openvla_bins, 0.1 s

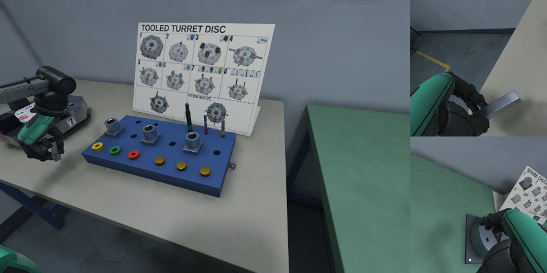R 475 -12 101, 4 76 65, 67 -50 55, 96, tips 15 -12 123, 21 106 124, 4 106 125, -13 107 122, -28 104 102. L -449 48 515, 4 76 65, 76 -44 47, 10, tips 14 -33 124, 23 -58 126, 6 -58 125, -10 -41 58, -21 -40 53. Base. Head 17 32. Camera 384, -5 -76 -65

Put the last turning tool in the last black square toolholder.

128 128 128 128 128 128 255 128 128 128 128 128 128 128 128 128 128 128 128 128 128 128 128 128 128 128 128 128 0 128 128 128 128 128 128 128 128 128 128 128 128 128 127 127 128 128 128 128 128
